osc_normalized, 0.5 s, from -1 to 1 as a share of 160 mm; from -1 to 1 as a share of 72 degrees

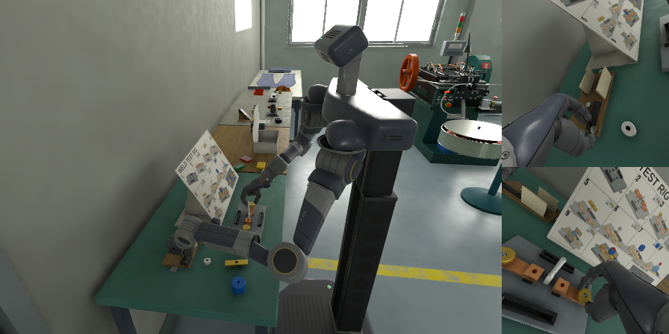R 349 -141 41, 1 2 -100, 98 -20 0, 12, tips -3 35 121, 24 58 124, 12 65 125, -10 40 59, -21 40 54. L 564 193 49, 0 0 -100, -64 77 0, 25, tips 15 -27 124, 24 -67 125, 6 -67 125, -10 -40 66, -21 -39 59. Base. Camera 280 914 805, 6 -88 -47, -100 -5 -2

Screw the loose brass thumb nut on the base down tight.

[-0.004, 0.000, 0.001, -0.004, 0.005, -0.026, 1.00, -0.023, -0.051, 0.044, 0.009, 0.016, 0.014, 0.003, 0.014, 0.008, 0.001, 0.004, -0.009, -0.003, 0.010, -0.007, 0.000, 0.000, 0.000, 0.000, 0.000, 0.000, 0.49, 0.000, 0.000, 0.000, 0.000, 0.000, 0.000, 0.000, 0.000, 0.000, 0.000, 0.000, 0.000, 0.000, 0.000, 0.000, 0.000, 0.000, 0.000]
